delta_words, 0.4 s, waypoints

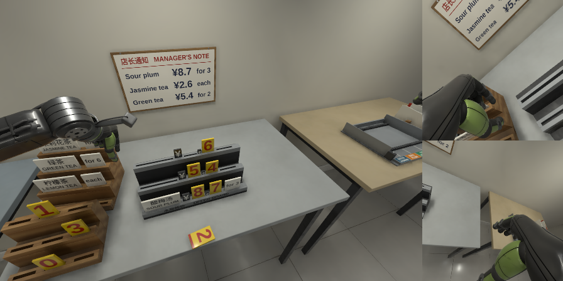R 391 135 249, 0 100 0, 15 0 99, 96, tips 15 -12 123, 21 106 124, 4 106 125, -13 107 122, -28 104 102. L -295 357 404, -6 100 4, 24 5 -97, 15, tips 15 -26 125, 15 -68 125, 7 -43 74, -10 -40 66, -22 -39 60. Base. Head 9 37. Camera 611, 0 61 79, 100 0 0

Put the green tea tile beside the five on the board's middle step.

R right 0 tipaway 0t500500500 L left 141 up 5 away 30 tipaway 1 cw 3 tipright 2 open 1t500500500i500500500m499500500r500500500l501500499 B500500500
